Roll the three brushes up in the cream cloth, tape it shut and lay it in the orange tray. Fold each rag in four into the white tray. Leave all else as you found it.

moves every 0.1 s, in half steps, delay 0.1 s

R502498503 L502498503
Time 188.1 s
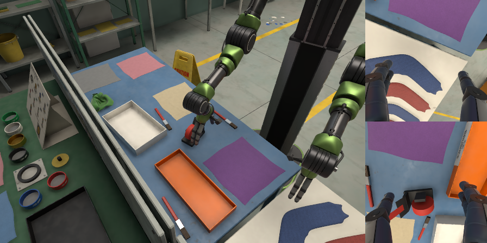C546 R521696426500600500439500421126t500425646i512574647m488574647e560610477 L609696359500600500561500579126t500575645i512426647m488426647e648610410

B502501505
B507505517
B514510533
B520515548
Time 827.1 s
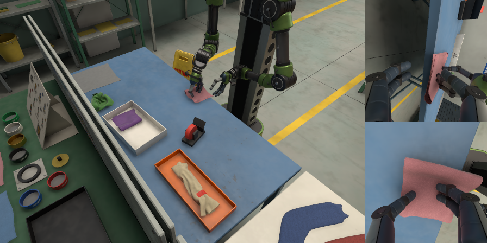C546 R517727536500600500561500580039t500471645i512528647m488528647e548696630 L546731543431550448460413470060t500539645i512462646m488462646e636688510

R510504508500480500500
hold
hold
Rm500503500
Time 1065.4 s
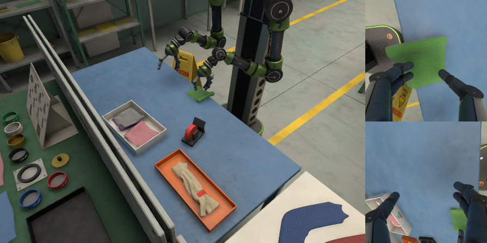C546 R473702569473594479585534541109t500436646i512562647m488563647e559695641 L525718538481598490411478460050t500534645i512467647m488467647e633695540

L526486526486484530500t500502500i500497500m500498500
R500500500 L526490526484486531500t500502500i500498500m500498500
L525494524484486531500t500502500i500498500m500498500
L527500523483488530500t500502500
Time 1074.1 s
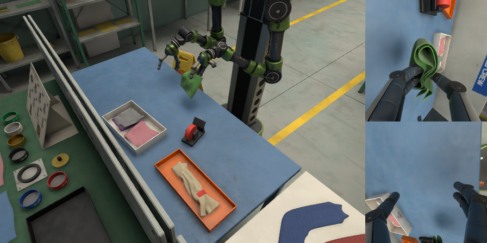C546 R473702569473594479585534541109t500436646i512562647m488563647e559695641 L510687520443563447454422457000t500508646i512495647m488493647e630695538

L436480432502498496500
L434486433
L434490433502498496500
L431494432
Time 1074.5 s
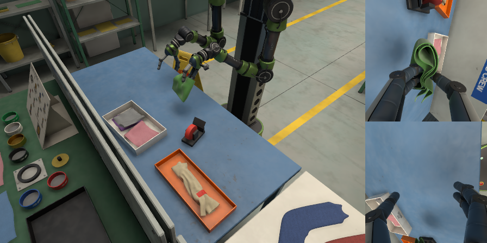C546 R473702569473594479585534541109t500436646i512562647m488563647e559695641 L499683508445565448452424456000t500508646i512495647m488493647e618696542

L431496432503498498500
L431496432
L431496432503498498500
L433496431
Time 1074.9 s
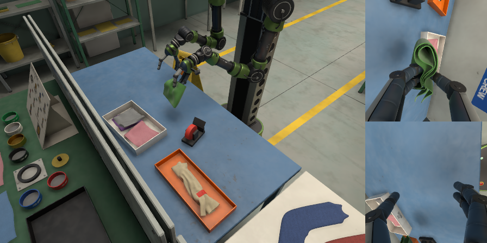C546 R473702569473594479585534541109t500436646i512562647m488563647e559695641 L487683497446567449452426454000t500508646i512495647m488493647e605696542

L431496432502500496500
L433496431
L431496432503498498500
L432496434
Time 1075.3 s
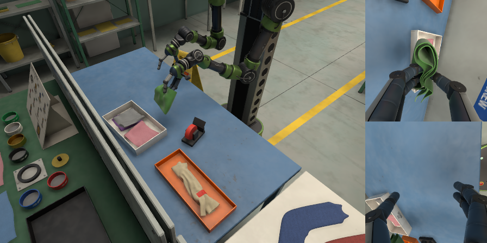C546 R473702569473594479585534541109t500436646i512562647m488563647e559695641 L475683485448569449450427453000t500508646i512495647m488493647e591693538

L432496434502498499500
L434500433502500499500
L433502431503500498500
L431506432503500498500
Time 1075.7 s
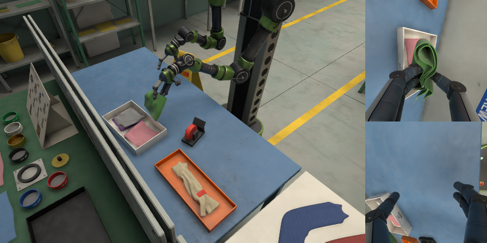C546 R473702569473594479585534541109t500436646i512562647m488563647e559695641 L463683473449570450450429451000t500508646i512495647m488493647e579689533

L432510434
L433514436501500497500
L434518437501500497500
L439518441503500498500
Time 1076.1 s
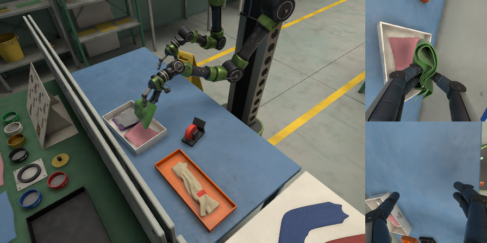C546 R473702569473594479585534541109t500436646i512562647m488563647e559695641 L451685461451572451449430450000t500508646i512495647m488493647e567682526

L446516449
L461510461
L474506474500500500500
L487502487
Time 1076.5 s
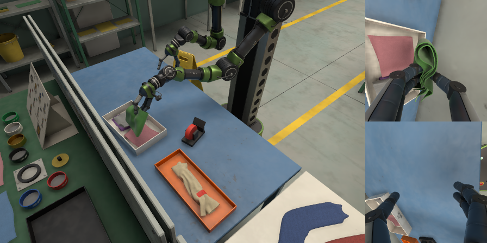C546 R473702569473594479585534541109t500436646i512562647m488563647e559695641 L442688452451573452448432449000t500508646i512495647m488493647e558674520

hold
hold
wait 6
L500502500
L499506498
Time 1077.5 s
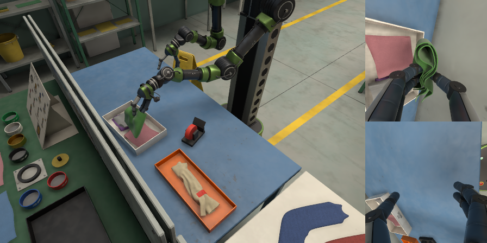C546 R473702569473594479585534541109t500436646i512562647m488563647e559695641 L440688451452573452448432449000t500508646i512495647m488493647e556672519

L494516494
L492524491
L489534490502500499500
L489538490
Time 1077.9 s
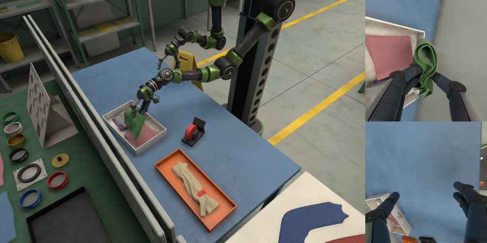C546 R473702569473594479585534541109t500436646i512562647m488563647e559695641 L439691450452573452448432449000t500508646i512495647m488493647e555671519

L490542492502500499500
L494544494503500498500
L500544500505500497500
L505542504504500495500
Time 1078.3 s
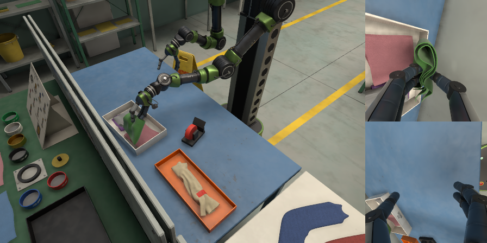C546 R473702569473594479585534541109t500436646i512562647m488563647e559695641 L437698449452574453447433448000t500508646i512495647m488493647e553669517

L513542509506500494500
L516542514507500493500
L520538516509500492500
L523536518508500490500
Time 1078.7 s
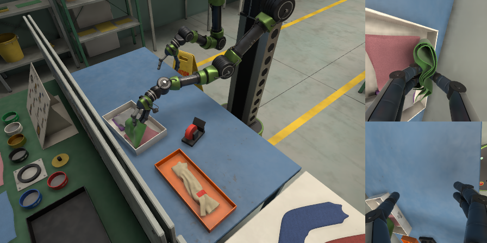C546 R473702569473594479585534541109t500436646i512562647m488563647e559695641 L438706450455577455445436445000t500508646i512495647m488493647e553669517

L526534522510500489500
L526536522511500488500
L524532520511500488500
L521528518511500491500
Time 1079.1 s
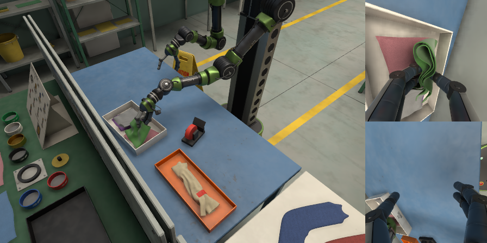C546 R473702569473594479585534541109t500436646i512562647m488563647e559695641 L442712453459581459442442443000t500508646i512495647m488493647e555671519

L516520514509500492500
L511514510506500494500
L508506505
hold
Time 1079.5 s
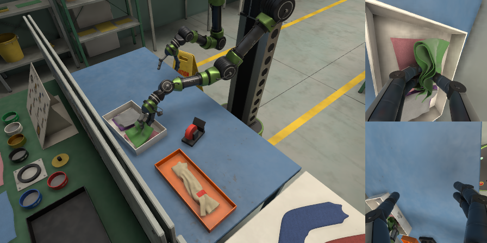C546 R473702569473594479585534541109t500436646i512562647m488563647e559695641 L445717456464586464439449439000t500508646i512495647m488493647e556672519

hold
L503498501
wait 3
L504504502
L503510505
L504514507
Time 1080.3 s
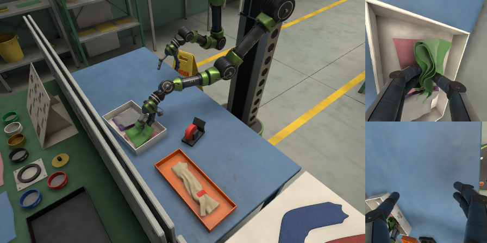C546 R473702569473594479585534541109t500436646i512562647m488563647e559695641 L445718456465587465439450439000t500508646i512495647m488493647e556672519

L504514507
L505510504
hold
hold
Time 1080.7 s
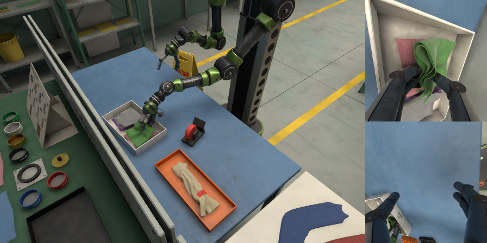C546 R473702569473594479585534541109t500436646i512562647m488563647e559695641 L446720457465587465439450439000t500508646i512495647m488493647e556673519

hold
L503496501t500481490
L503494501t500486493i500510495m500511495
L501492502t500500498i500497498m500498498
L501490502t500502499i500497499m500498499
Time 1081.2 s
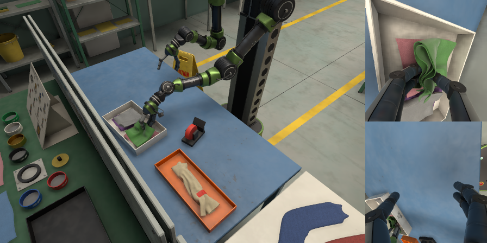C546 R473702569473594479585534541109t500436646i512562647m488563647e559695641 L446720457465587465439450439000t500508646i512494647m488493647e557673520

L503488501t500511500i500488500m500489500
L504488502t500507500i500493500m500494500
L507488503t500513500i500488500m500488500
L508488505t500503500i500496500m500497500
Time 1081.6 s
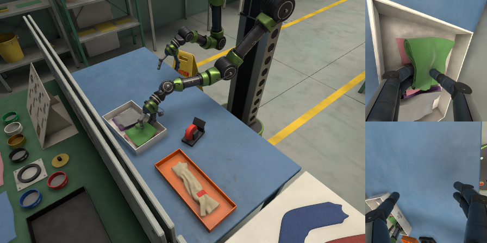C546 R473702569473594479585534541109t500436646i512562647m488563647e559695641 L446719457465587465439450439012t500515645i512486647m488486647e557673520

L509486506t500510500i500490500m500490500
L511484510t500504500i500496500m500496500
L517480515t500507500i500493500m500493500
L523476521
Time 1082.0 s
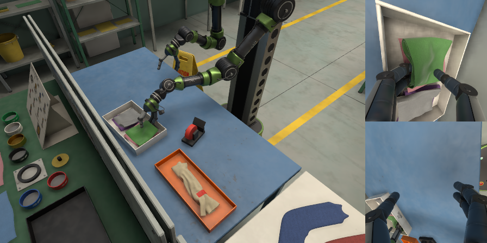C546 R473702569473594479585534541109t500436646i512562647m488563647e559695641 L447717459465587465439450439030t500524645i512478646m488477647e558674520

L529468524
L533462526t500501500
L534454528
L534450528
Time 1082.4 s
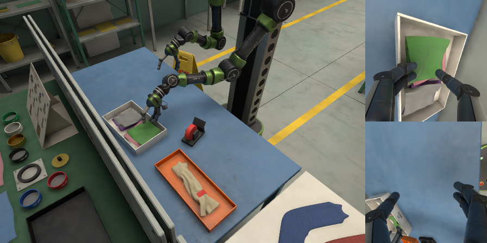C546 R473702569473594479585534541109t500436646i512562647m488563647e559695641 L452711463464587465439450439036t500527645i512474647m488474647e563678523

L530448526
L527454521
L516468514
L510484508
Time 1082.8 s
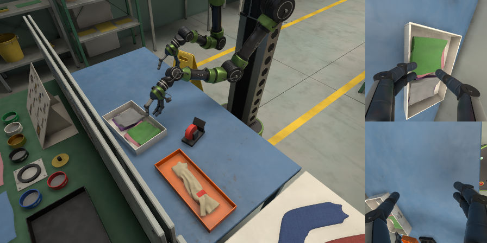C546 R473702569473594479585534541109t500436646i512562647m488563647e559695641 L457703467464587465439450439036t500527645i512474647m488474647e567681525

hold
hold
hold
L504494502i500499500
L508490505t500503500i500497500m500497500
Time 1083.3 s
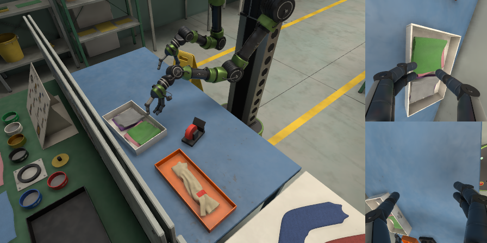C546 R473702569473594479585534541109t500436646i512562647m488563647e559695641 L457702467465587465439450439036t500527645i512474647m488474647e567682526

L516484511
L524478516t500504500i500496500m500496500
L534474521502500499500t500504500i500496500m500496500
L538470523t500504500i500496500m500496500
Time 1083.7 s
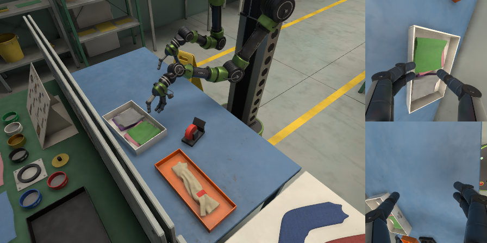C546 R473702569473594479585534541109t500436646i512562647m488563647e559695641 L459700469465587465439450439042t500530645i512471647m488471647e569683527

L542468525t500505500i500495500m500495500
L542466525502500499500
L543468527t500505500i500495500m500495500
L544468529502500499500
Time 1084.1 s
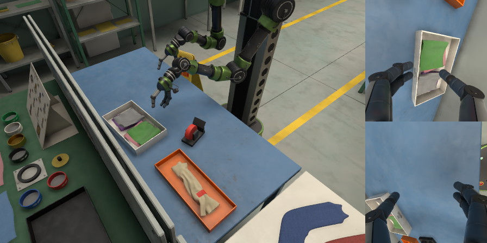C546 R473702569473594479585534541109t500436646i512562647m488563647e559695641 L466694474465587466438451438053t500535645i512466647m488466647e573685529

L548474531504500500500t500506500i500494500m500494500
L551476532t500504500i500496500m500496500
L555480531504500500500t500506500i500494500m500493500
L556480533503498501500t500503500i500496500m500496500
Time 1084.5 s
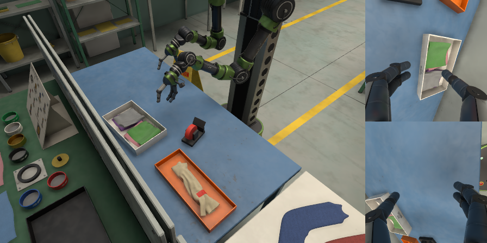C546 R473702569473594479585534541109t500436646i512562647m488563647e559695641 L474690479465588467438452438063t500541645i512461647m488461647e578688531

L559482534506498501500t500506500i500493500m500493500
L560484535506498501500t500504500i500496500m500496500
L560484535506498501500t500507500i500493500m500494500
L560486535506500501500t500504500i500496500
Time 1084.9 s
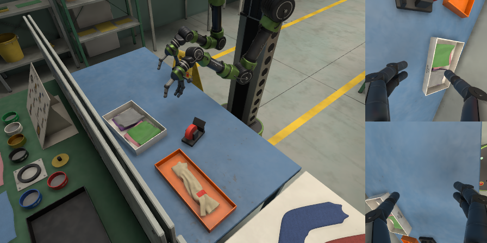C546 R473702569473594479585534541109t500436646i512562647m488563647e559695641 L483687484464588469439453436074t500546645i512455647m488455647e584691534

L561488533506500501500t500506500i500494500m500494500
L561490533506500501500
L560494531506498501500t500506500i500494500m500493500
L560498531506498501500t500504500i500496500m500496500
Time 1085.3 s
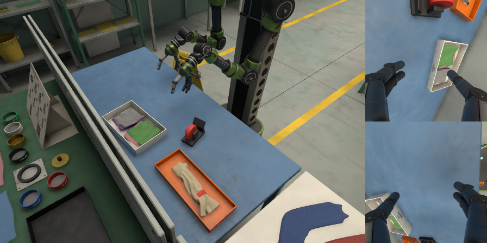C546 R473702569473594479585534541109t500436646i512562647m488563647e559695641 L494685491463589472440454434086t500552645i512449647m488449647e592693536

L559502529506498501500t500506500i500493500m500494500
L560504528506498501500i500496500
L560508528507498500500t500506500i500493500m500494500
L559508526508500502500i500496500
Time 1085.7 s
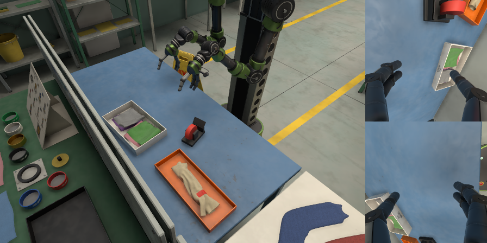C546 R473702569473594479585534541109t500436646i512562647m488563647e559695641 L504686496463589474441456432098t500558646i512443647m488443647e601695539

L554510525t500506500i500494500m500494500
L549508521506500501500
L537506517
L525504510503498501500
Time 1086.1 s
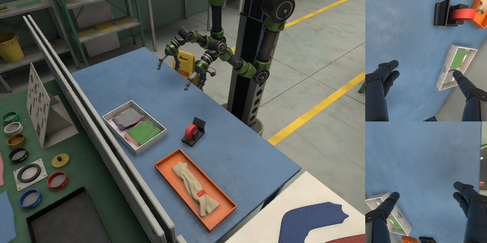C546 R473702569473594479585534541109t500436646i512562647m488563647e559695641 L513687500462590477442458431110t500564646i512437647m488437647e610696541

L513502506
L507500503
hold
hold
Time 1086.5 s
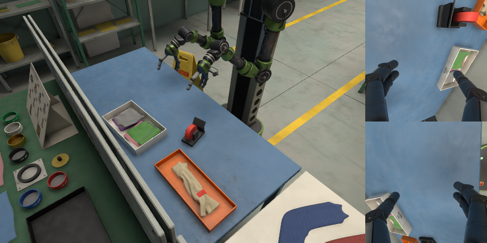C546 R473702569473594479585534541109t500436646i512562647m488563647e559695641 L515688501462590478442458430111t500565646i512437647m488437647e614696542

hold
hold
hold
hold
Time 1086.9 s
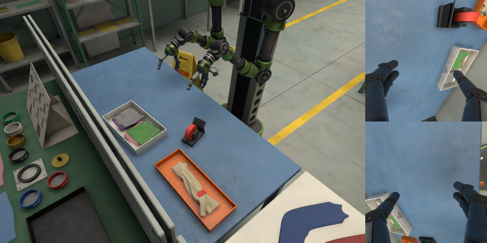C546 R473702569473594479585534541109t500436646i512562647m488563647e559695641 L515688501462590478442458430111t500565646i512437647m488437647e614696542

hold
hold
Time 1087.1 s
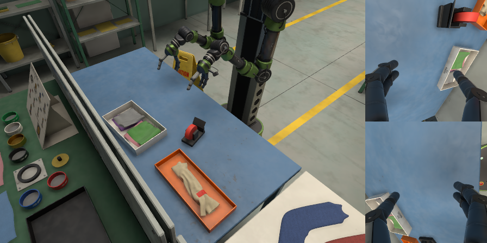C546 R473702569473594479585534541109t500436646i512562647m488563647e559695641 L515688501462590478442458430111t500565646i512437647m488437647e614696542

hold
hold
hold
hold
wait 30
done
